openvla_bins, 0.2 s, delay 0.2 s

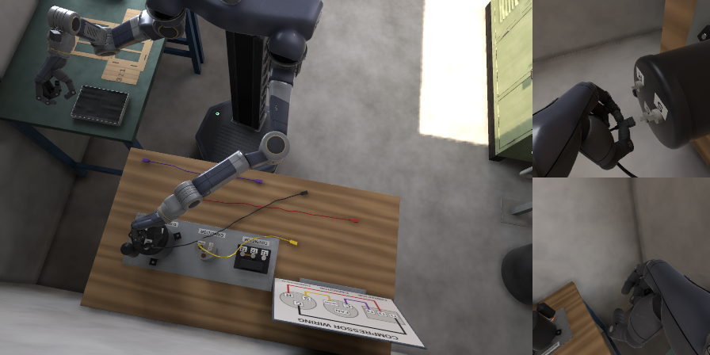R -620 -228 1118, 31 86 41, -89 41 -18, 13, tips 17 27 107, 18 67 108, 6 44 74, -10 40 66, -21 39 59. L -391 221 1152, -23 96 17, 97 24 -2, 2, tips 20 -34 107, 18 -56 109, 7 -45 62, -10 -43 55, -22 -42 50. Base. Camera 1360, 5 -32 -95

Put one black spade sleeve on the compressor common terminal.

128 128 128 128 128 128 34 128 128 128 128 128 128 128 128 128 128 128 128 128 128 128 127 129 131 129 130 127 0 127 128 128 128 128 128 128 128 128 128 128 128 128 128 128 128 128 128
